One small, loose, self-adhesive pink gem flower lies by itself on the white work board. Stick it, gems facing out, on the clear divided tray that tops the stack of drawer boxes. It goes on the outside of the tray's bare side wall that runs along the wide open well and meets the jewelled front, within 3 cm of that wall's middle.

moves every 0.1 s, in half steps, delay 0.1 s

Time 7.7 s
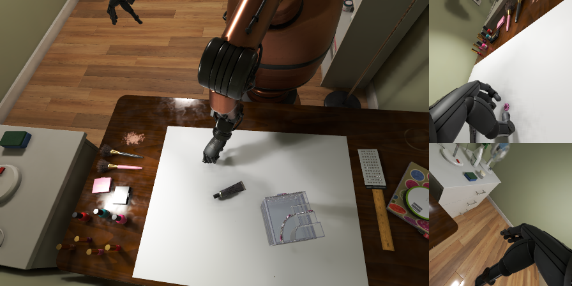C561 R406625444500600501401500512081t513490603i518589604m503590605r489590602e482525463 L479698340508599492570500572015t514480590i514441591m505463562r492466555e497580336

L500514500
hold
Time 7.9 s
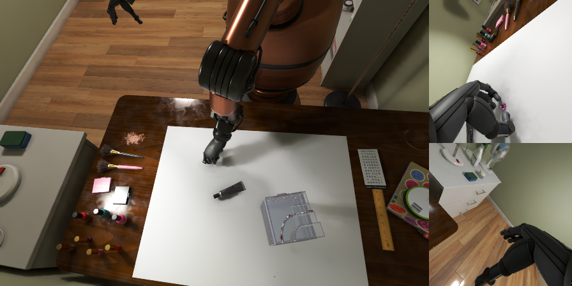C561 R406625444500600501401500512081t513490603i518589604m503590605r489590602e482525463 L479700341508599492570500572015t514480590i514441591m505463562r492466555e497582336

hold
hold
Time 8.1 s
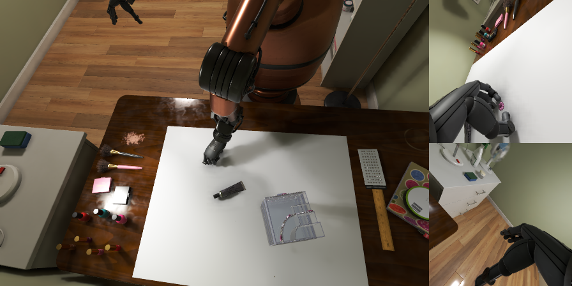C561 R406625444500600501401500512081t513490603i518589604m503590605r489590602e482525463 L479701340508599492570500572015t514480590i514441591m505463562r492466555e497583336

L500500496
L501500493
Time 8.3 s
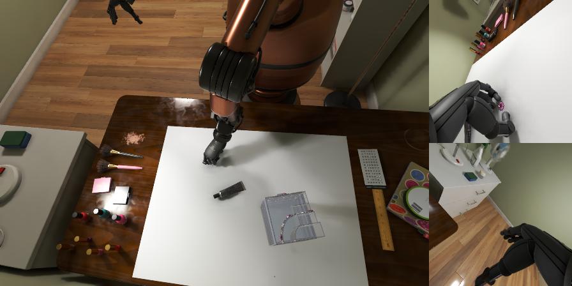C561 R406625444500600501401500512081t513490603i518589604m503590605r489590602e482525463 L479701340508599492570500572015t514480590i514441591m505463562r492466555e497583336

L501500495i500499501
L501504497
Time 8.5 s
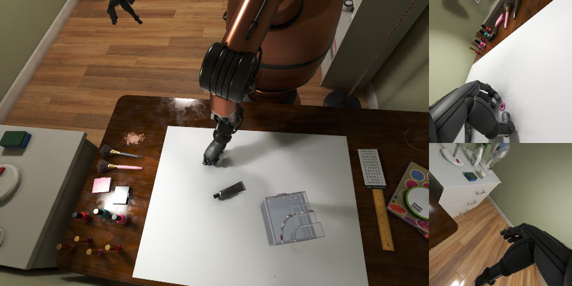C561 R406625444500600501401500512081t513490603i518589604m503590605r489590602e482525463 L479701339508599492570500572015t514480590i514442591m505463562r492466555e497583336

hold
hold
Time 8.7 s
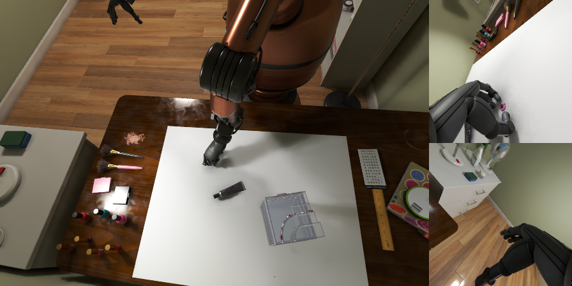C561 R406625444500600501401500512081t513490603i518589604m503590605r489590602e482525463 L479702339508599492570500572015t514480590i515442591m505463562r492466555e497583336

Li499498501
Li499498502
Lt501495500i500503501
Li500504501
hold
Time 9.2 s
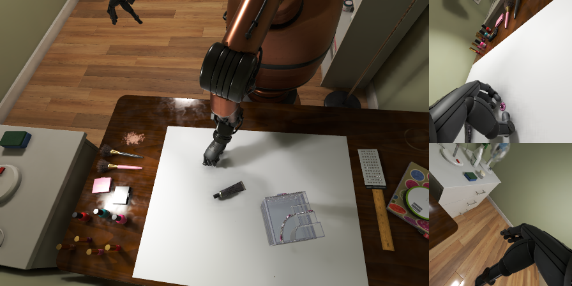C561 R406625444500600501401500512081t513490603i518589604m503590605r489590602e482525463 L479702339507599492570500572014t514479590i514442591m505463562r492466555e497583336

Li500504501
Lt500498500i500504501
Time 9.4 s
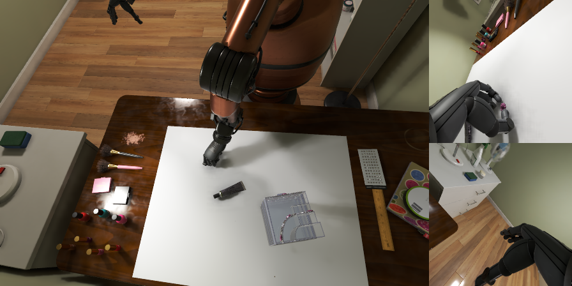C561 R406625444500600501401500512081t513490603i518589604m503590605r489590602e482525463 L479702339507599492570501572009t514476590i515445591m505463562r492466555e497583336

Li500504501
Lt500503500i501504500
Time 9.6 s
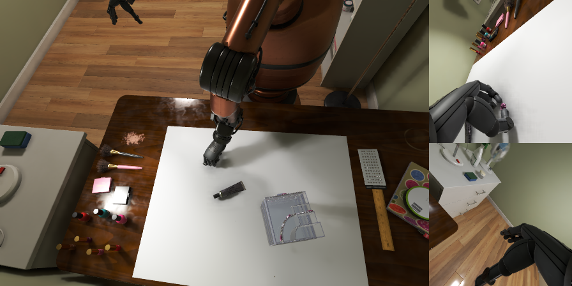C561 R406625444500600501401500512081t513490603i518589604m503590605r489590602e482525463 L479701339507599492570501572007t515475590i515447591m505463562r492466555e497583336

Li501504500
Li500502500
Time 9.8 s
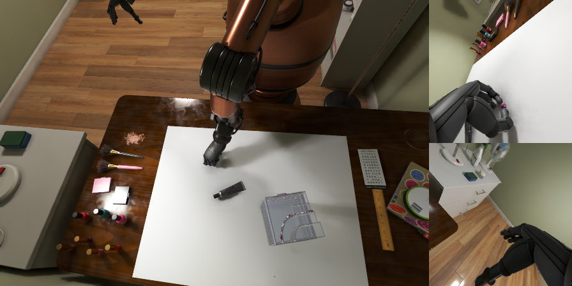C561 R406625444500600501401500512081t513490603i518589604m503590605r489590602e482525463 L479702339507599492570501572007t514475590i515449591m505463562r492466555e497583336

Lt500498500
Lt500495499i500502499m500500497r500500497
L503500505
